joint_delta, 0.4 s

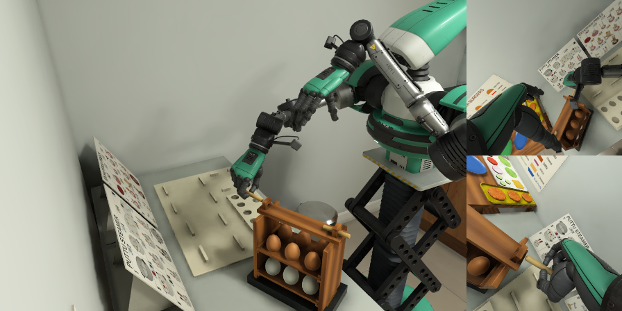R joints 74 14 -63 76 48 -73 21, 603 28 266, 6 -9 -99, 85 53 1, 1, tips 18 34 106, 19 56 108, 6 45 64, -10 42 57, -22 41 52. L joints 97 37 -51 107 69 -113 56, 457 125 512, 0 0 -100, -100 0 0, 96, tips 15 12 123, 21 -106 124, 4 -106 125, -13 -107 122, -28 -104 102. Torso joints 329. Base. Camera 911 834 829, -28 -85 -44, -94 34 -4

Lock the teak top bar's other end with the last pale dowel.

R491498501499498504512499t500503499i501496498m500500500r500499501l501500500 B500500500
